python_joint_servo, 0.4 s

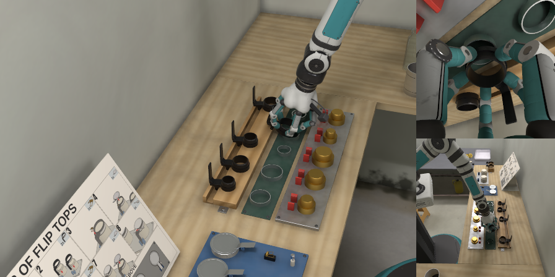R joints 28 46 114 -18 3 8, 529 -253 844, 25 -15 -96, 91 -29 29, 50, tips 0 -32 146, 31 -10 146, 19 27 146, -19 27 147, -31 -10 146. Torso joints 769. Camera 690 1138 1834, 4 -80 -60, -100 -2 -4
arm.servo_j([0.487, 0.808, 1.983, -0.306, 0.054, 0.137])
arm.gripper.move(0.050)
arm.move_thumb(0.000, -0.032, 0.146)
arm.move_index(0.031, -0.010, 0.146)
arm.move_middle(0.019, 0.027, 0.146)
arm.move_ring(-0.019, 0.027, 0.147)
arm.move_little(-0.031, -0.010, 0.146)
torso.move(0.769)

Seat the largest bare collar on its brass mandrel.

arm.servo_j([0.489, 0.786, 1.993, -0.262, 0.065, 0.092])
arm.gripper.move(0.035)
arm.move_thumb(0.000, -0.023, 0.143)
arm.move_index(0.019, -0.007, 0.142)
arm.move_middle(0.012, 0.017, 0.142)
arm.move_ring(-0.012, 0.017, 0.142)
arm.move_little(-0.019, -0.006, 0.141)
